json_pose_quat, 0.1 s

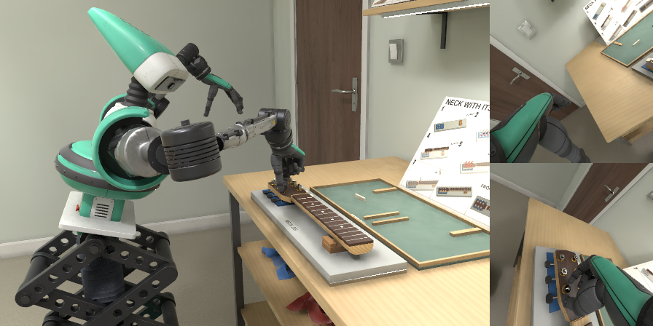R 472 -170 70, 0 -1 -100, 58 81 -1, 12, tips 15 28 124, 15 66 125, 6 43 74, -10 40 66, -21 39 59. L 403 230 224, 0 0 -100, -100 0 0, 96, tips 15 12 123, 21 -106 124, 4 -106 125, -13 -107 122, -28 -104 102. Base. Camera 88 -1277 432, 24 94 -25, 97 -26 -5
{"right": {"position": [0.472, -0.170, 0.070], "rotation": [0.004, 0.307, 0.952, -0.007], "gripper": 0.012, "thumb": [0.015, 0.028, 0.124], "index": [0.015, 0.066, 0.125], "middle": [0.006, 0.043, 0.074], "ring": [-0.010, 0.040, 0.066], "little": [-0.021, 0.039, 0.059]}, "left": {"position": [0.403, 0.230, 0.224], "rotation": [0.001, -0.708, 0.706, 0.001], "gripper": 0.096, "thumb": [0.015, 0.012, 0.123], "index": [0.021, -0.106, 0.124], "middle": [0.004, -0.106, 0.125], "ring": [-0.013, -0.107, 0.122], "little": [-0.028, -0.104, 0.102]}, "base": [0.000, 0.000, 0.000]}

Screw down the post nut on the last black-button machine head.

{"right": {"position": [0.471, -0.169, 0.069], "rotation": [0.001, 0.076, 0.997, -0.002], "thumb": [0.014, 0.027, 0.124], "index": [0.015, 0.065, 0.125], "little": [-0.022, 0.039, 0.059]}}
